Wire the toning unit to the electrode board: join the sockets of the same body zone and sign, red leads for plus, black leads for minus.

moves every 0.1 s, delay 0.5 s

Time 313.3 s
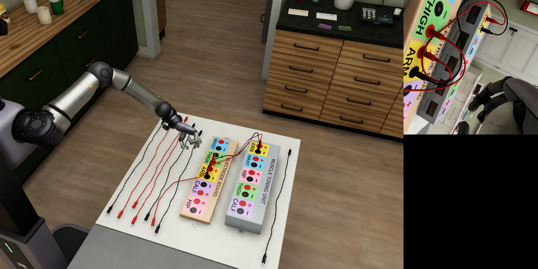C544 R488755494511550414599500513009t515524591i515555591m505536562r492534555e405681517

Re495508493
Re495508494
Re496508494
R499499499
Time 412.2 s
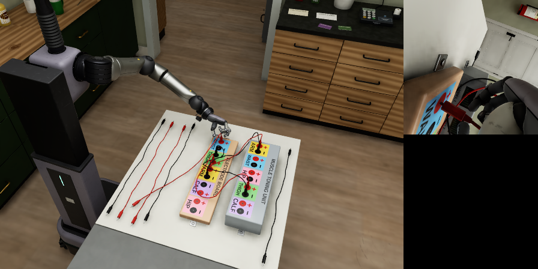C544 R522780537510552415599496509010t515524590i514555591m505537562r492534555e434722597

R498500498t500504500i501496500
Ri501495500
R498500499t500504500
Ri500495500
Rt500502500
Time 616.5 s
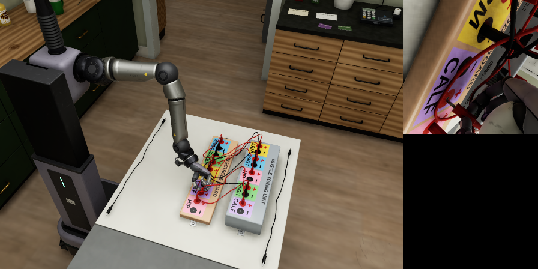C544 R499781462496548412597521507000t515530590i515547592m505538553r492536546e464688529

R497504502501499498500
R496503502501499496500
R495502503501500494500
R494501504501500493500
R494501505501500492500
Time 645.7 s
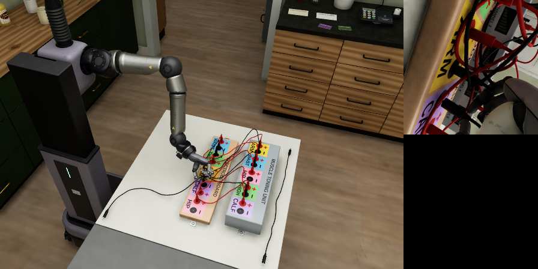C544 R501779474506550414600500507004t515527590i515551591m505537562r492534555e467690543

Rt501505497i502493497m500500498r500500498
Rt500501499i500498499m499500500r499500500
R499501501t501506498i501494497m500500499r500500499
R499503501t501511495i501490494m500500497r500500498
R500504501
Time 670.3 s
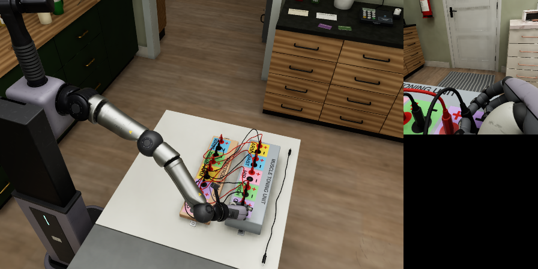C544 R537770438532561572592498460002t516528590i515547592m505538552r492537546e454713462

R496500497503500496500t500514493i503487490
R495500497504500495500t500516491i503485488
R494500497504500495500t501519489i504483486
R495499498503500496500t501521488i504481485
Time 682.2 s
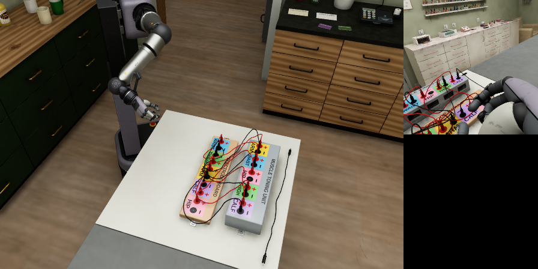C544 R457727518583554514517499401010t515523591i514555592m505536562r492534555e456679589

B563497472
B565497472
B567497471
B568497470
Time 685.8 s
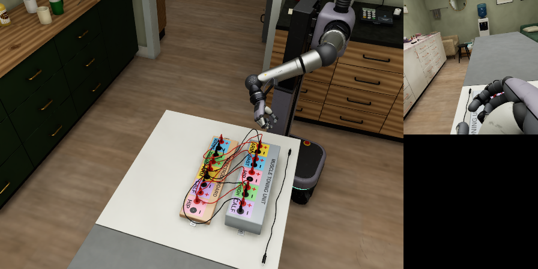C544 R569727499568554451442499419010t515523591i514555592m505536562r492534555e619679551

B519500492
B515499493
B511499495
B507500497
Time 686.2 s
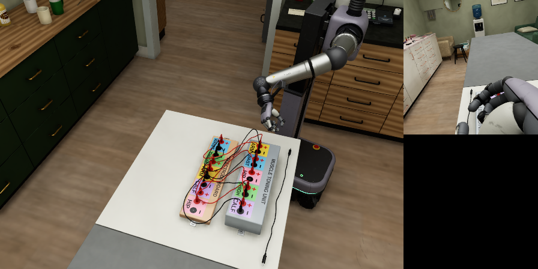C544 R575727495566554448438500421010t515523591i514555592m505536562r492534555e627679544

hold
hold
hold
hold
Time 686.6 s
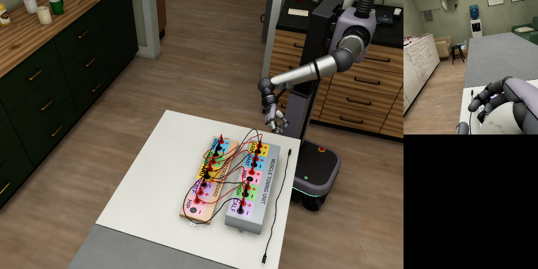C544 R578727493565554446436499423010t515523591i514555592m505536562r492534555e631679541

hold
hold
hold
hold
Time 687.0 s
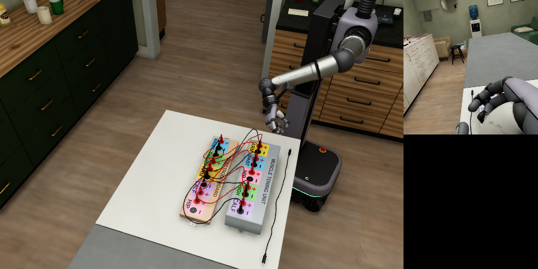C544 R578727493565554446436499423010t515523591i514555592m505536562r492534555e632679540

hold
B503498497
B508496492
B514494487
B519492483
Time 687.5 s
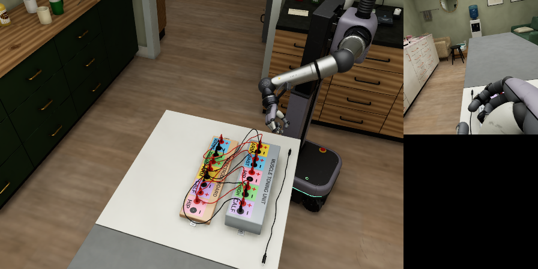C544 R578727493565554446436500423010t515523591i514555592m505536562r492534555e632679540

B523490478
B527488474
B532485470
B536483465
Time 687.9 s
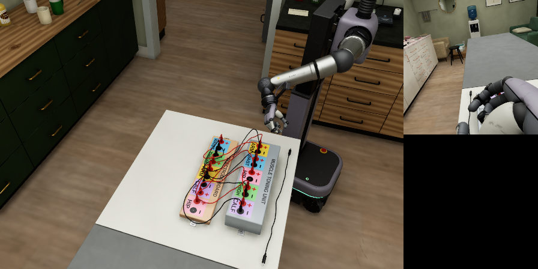C544 R576727493564554445435499424010t515523591i514555592m505536562r492534555e632679539

B540481461
B543479458
B547477455
B550476451
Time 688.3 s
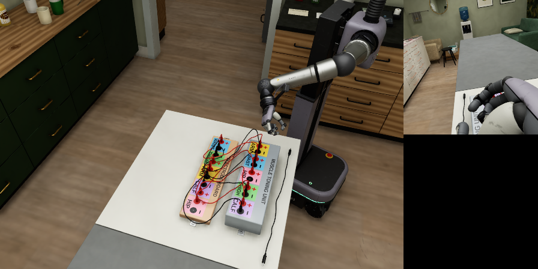C544 R573727490560554441430499429010t515523591i514555592m505536562r492534555e631679533

B554474448
B556473446
B559471444
B560470441
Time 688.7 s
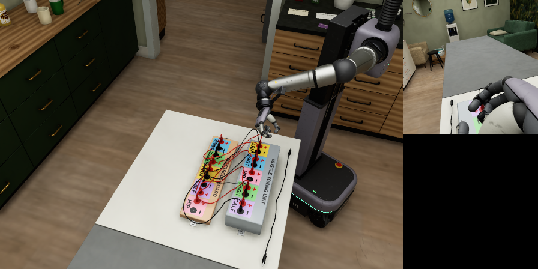C544 R565727486552554434422499438010t515523591i514555592m505536562r492534555e628679522

B562469439
B564468438
B565467437
B566467435
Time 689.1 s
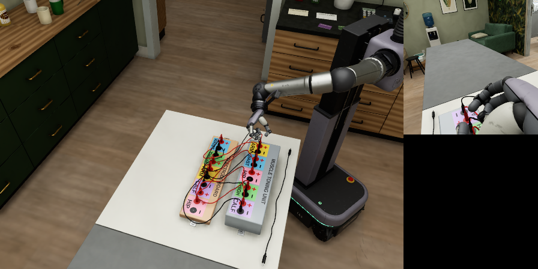C544 R554727482541554426413499451010t515523591i514555592m505536562r492534555e623679508

B566467435
B567466435
B566466435
B566467436
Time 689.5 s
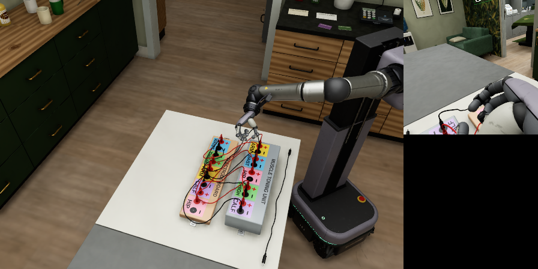C544 R541727480527554420405499468010t515523591i514555592m505536562r492534555e613679493

B565468437
B564468438
B562469439
B560470441
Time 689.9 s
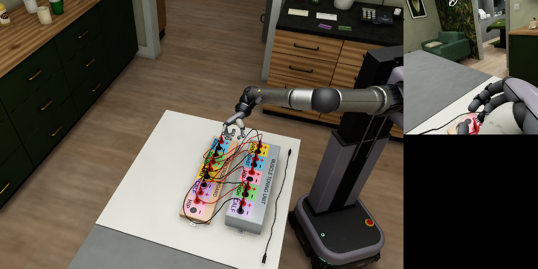C544 R527727480510554416401499487010t515523591i514555592m505536562r492534555e600679479

B558471443
B556472446
B553474449
B550476452
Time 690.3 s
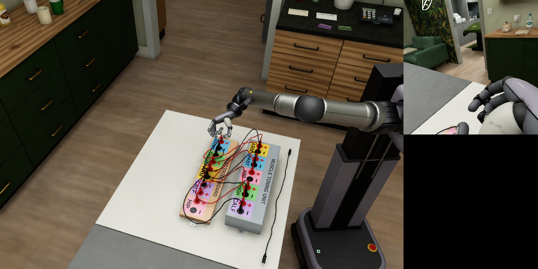C544 R514727483494554416400499506010t515523591i514555592m505536562r492534555e585679468

B547478455
B543480458
B539481462
B535483466
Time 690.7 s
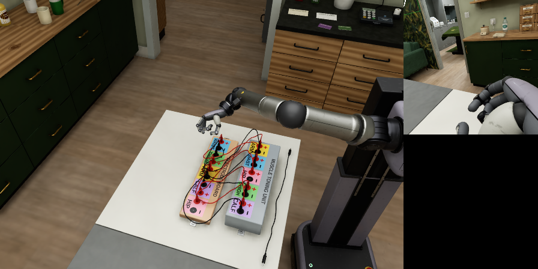C544 R502727488480554418403500523010t515523591i514555592m505536562r492534555e570679461

B531485470
B527488474
B522490479
B517492483
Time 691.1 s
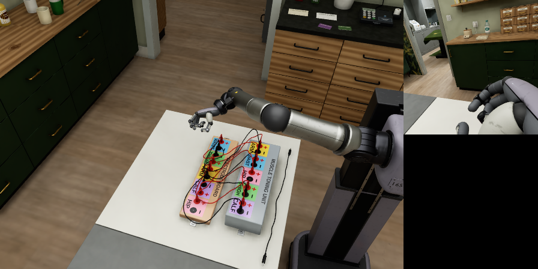C544 R494727493469554422407500536010t515523591i514555592m505536562r492534555e557679457

B513494488
B508497493
hold
hold
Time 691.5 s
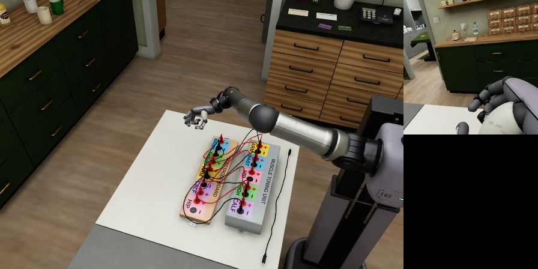C544 R489727497463554425410500544010t515523591i514555592m505536562r492534555e548679455

hold
hold
hold
hold
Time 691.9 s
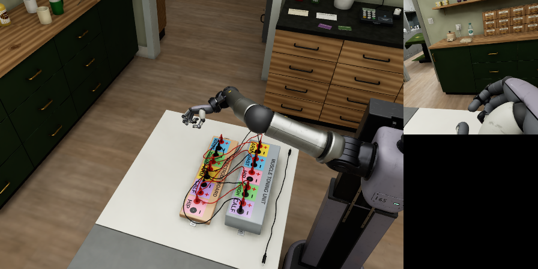C544 R487727498460554426412500547010t515523591i514555592m505536562r492534555e544679455

hold
hold
R513499501502500499500
R526499504504500498500
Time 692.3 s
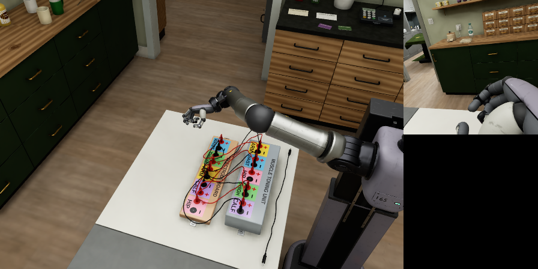C544 R487727498460554426412500547010t515523591i514555592m505536562r492534555e544679455

R544498508508500496500
R556498511511499495500
R564498512514499494500e499499495
R566498512516499492500e498502496
R566498512517499491500e498504497
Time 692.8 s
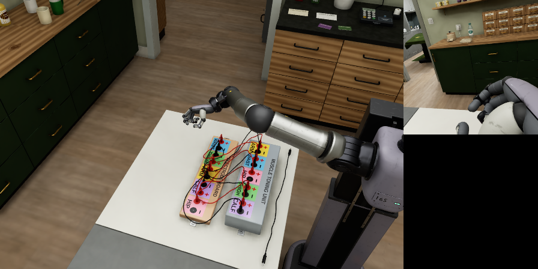C544 R488727498460554426412500547010t515523591i514555592m505536562r492534555e544678455

R566498512518499491500e498506499
R565498512519499491500e498507500
R563498512520499490500e501501504
R562498512520498490500e503493505
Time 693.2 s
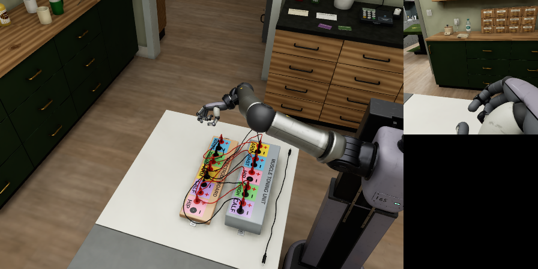C544 R504728502464564432411499547010t515523591i514555592m505536562r492534555e545677453

R561498511520498490500e506487507
R560498511520499490500e507485507
R560500510521499489500e505494507
R559504510521499489500
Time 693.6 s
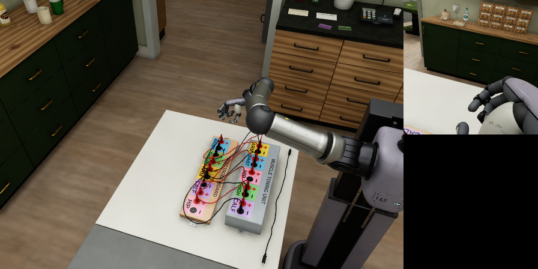C544 R525728507471579446411498546010t515523591i514555592m505536562r492534555e544678452

R558509510521499489500
R555516510521499490500
R552524509520499490500
R548533508520499490500
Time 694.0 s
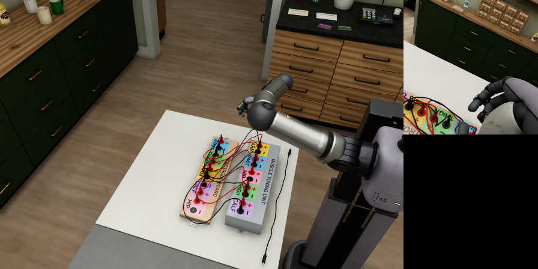C544 R545728512481592466410497544010t515523591i514555592m505536562r492534555e545675454

R544540507520499489500
R542545507520499489500
R541549506520499490500
R540551506520499490500
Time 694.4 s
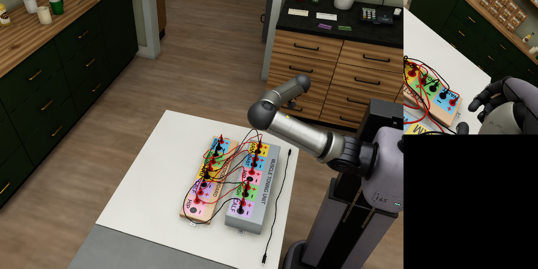C544 R564731517492599488410498543010t515523591i514555592m505536562r492534555e546678458

R538553506519499491500
R534557505517499491500e509551509
R528559503516499492500
R520557502514500493500
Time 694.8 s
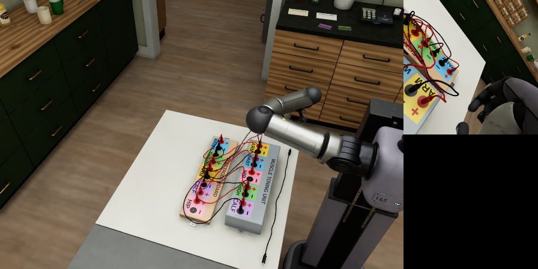C544 R580743521503599511409498541010t515523591i514555592m505536562r492534555e546687462

R512553500511500495500
R506544499507500497500
R503534498504500498500
R501521499
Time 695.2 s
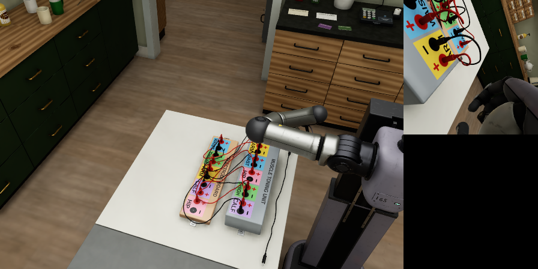C544 R592760524513594531408499540010t515523591i514555592m505536562r492534555e548704467

hold
hold
hold
hold
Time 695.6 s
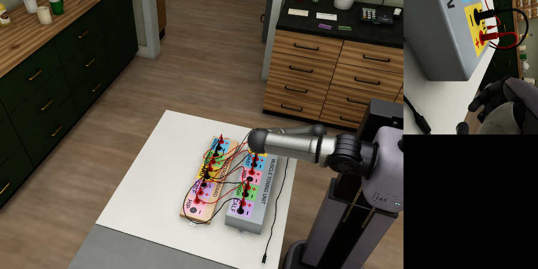C544 R597778525518588543408500539010t515523591i514555592m505536562r492534555e550716467

R504507501504498499500
R507514503507497498500
R509520504510495496500
R509521503511494496500e510522498
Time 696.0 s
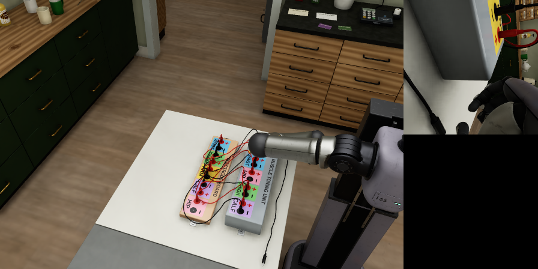C544 R597783525519587544408500539010t515523591i514555592m505536562r492534555e551719466

R507520502511495496500
R505516501509496497500
R503513500506497498500
R501509499504498499500
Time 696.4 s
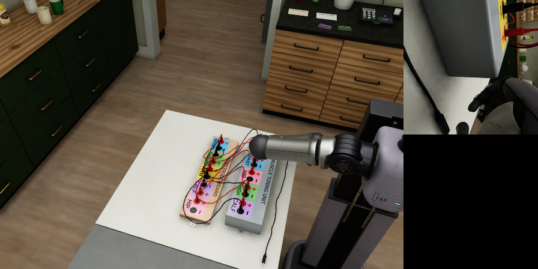C544 R599786526519585549407500537010t515523591i514555592m505536562r492534555e552722466

R501505499
hold
hold
R500500499
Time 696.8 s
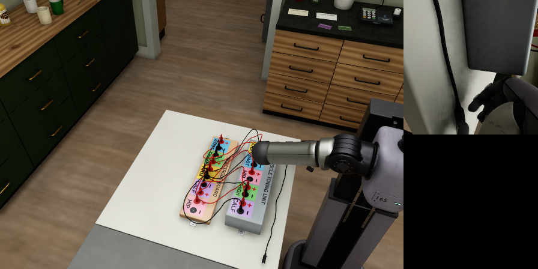C544 R601792527520578559405500532010t515523591i514555592m505536562r492534555e555728465

Rt500504500i501496500
Rt500505500i501495500
Ri501495500
Ri500495500
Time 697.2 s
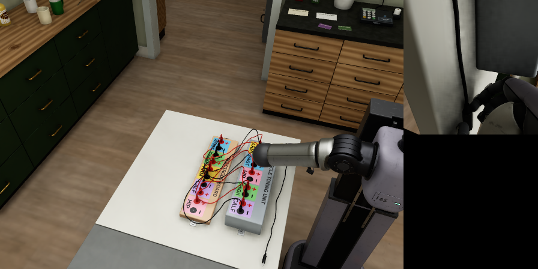C544 R601794527520577561405500531010t515523591i514555592m505536562r492534555e556730464

Ri500495500
Rt500501498i500496498
Rt502512493i503488492m500500498r500500498
Rt503521486i505481484m500500497
Rt503518489i504483488r500500497
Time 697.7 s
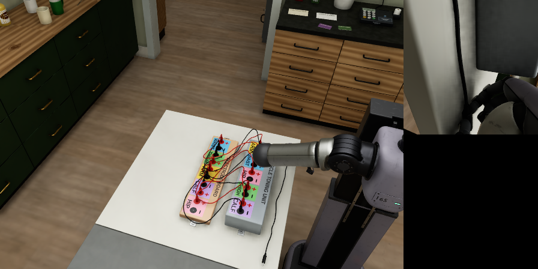C544 R601794527520577561405500531003t515527591i515550592m505536562r492534555e556730464

Rt502516492i503485491m500500497
Rt501512494i502488494r500500498
Rt501513493i502487492m500500497r500500498
Rt502516491i503485490r500500498
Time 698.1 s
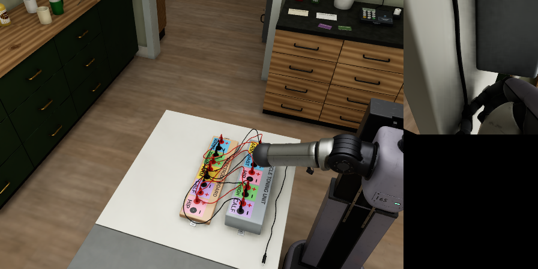C544 R601794527520577561405500531002t515528590i515548591m506536561r492534554e556730464

Rt503518489i502483487m500500497r500500498
Rt504520487i503481485r500500498
Rt503520488i504482487m500500498r500501498
Rt502516491i503485490m500501498r500501498
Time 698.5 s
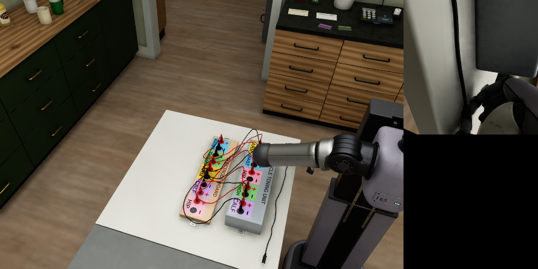C544 R601794528520577561405500531001t515528590i517548592m506536557r492534551e556730464

R500495499t503519488i504482487
R500487499t504522485i505480484m500501499r500501499
R500472499t503521486i504480485
R500457498t503517490i504484489m500501499r500501499
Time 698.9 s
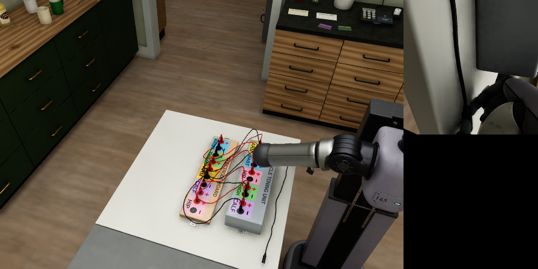C544 R601794527520577561405500531002t514528591i515548592m506536554r492534549e556730464

R499447494498500501500t502513492i503488492
R497442489495499501500t502512493i503488493r500501499e486461507
R494443482491498501500t501514492i503487492
R491446474486496501500t501516490i503485490m500500501
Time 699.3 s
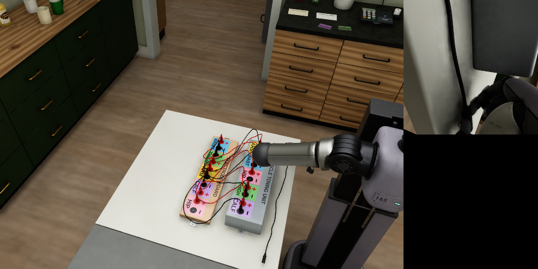C544 R601792527520577561405500531002t515528591i515548592m506537553r492535547e555730464

R488453466482495502500t502519489i504483488r500500501
R485460461479495502500t502521486i504481485
R483467459477494502500t503523484i505479483
R482473458476494502500t503525482i505478481
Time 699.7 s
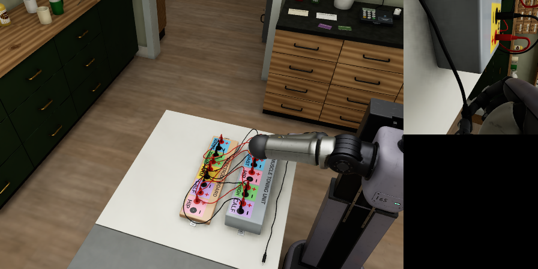C544 R600776526519579559405500530003t515528591i515548592m506538552r492536546e552721465

R481478459476494502500e498444489
R480481460476494502500e500448486
R479484461476493501500e500454482
R478485462476493501500
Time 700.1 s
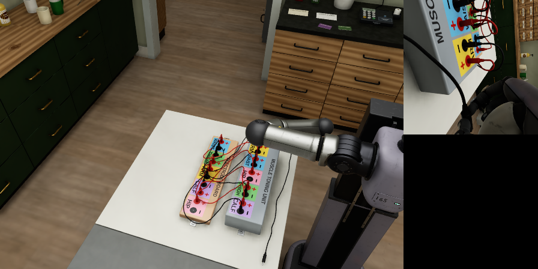C544 R596761515515589543403504525002t515528591i516548592m506538553r492536547e547705466

R478487463476493501500
R477488463476493502500
R476490464476493502500
R474490466476494502500t503523483i505479482
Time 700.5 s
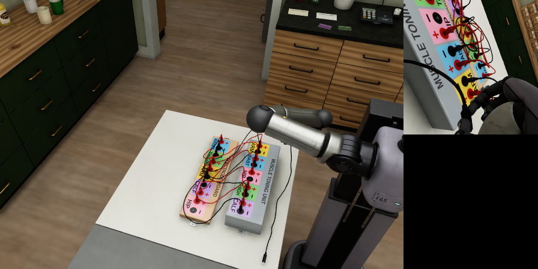C544 R589755501511597519402508517002t515528591i516548592m506538553r492536547e546686463

R471491468477494501500i505478482
R467492471477494501500t502520486i504481486m500500499r500500499e504482486
R463493475477493502500t502519487i504482487
R459494480476494502500t501516490i503485490
